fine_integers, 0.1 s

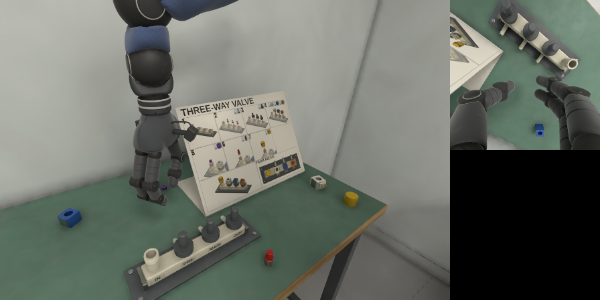R 795 -67 129, -2 0 -100, -37 93 1, 40, tips 0 -32 177, 15 31 178, -15 31 178. Base. Camera 412 152 439, 60 -66 -45, -73 -68 2
79468,-6718,12900,5833,-30724,-121,3986,0,-3167,17688,1517,3054,17830,-1517,3086,17839,0,0,0

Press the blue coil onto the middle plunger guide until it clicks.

83328,-3570,11928,6000,-30759,-245,4001,0,-3171,17683,1517,3006,17820,-1517,3097,17833,1,-1,3
